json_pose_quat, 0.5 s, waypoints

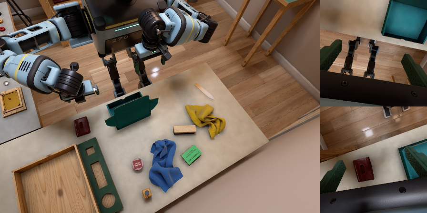R 392 -329 1033, -33 4 -94, 11 99 0, 110. L 431 -31 1126, 0 0 -100, 0 -100 0, 110. Base. Camera 881 -269 1738, -38 27 -89, 46 88 7
{"right": {"position": [0.392, -0.329, 1.033], "rotation": [0.170, -0.054, -0.984, -0.010], "gripper": 0.110}, "left": {"position": [0.431, -0.031, 1.126], "rotation": [0.002, -1.000, 0.000, 0.001], "gripper": 0.110}, "base": [0.000, 0.000, 0.000]}

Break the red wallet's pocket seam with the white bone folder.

{"right": {"position": [0.485, -0.405, 0.921], "rotation": [0.169, -0.055, -0.984, -0.010], "gripper": 0.085}}
